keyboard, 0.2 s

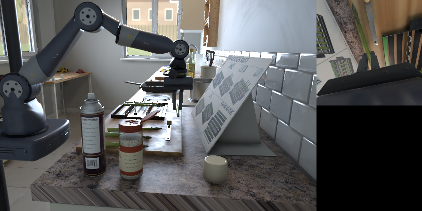R 79 224 911, 1 100 -1, -100 1 3, 12. Base. Camera 285, 0 23 97, 100 -1 0

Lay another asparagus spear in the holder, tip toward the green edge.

> a27 r13 w17 q13 x3
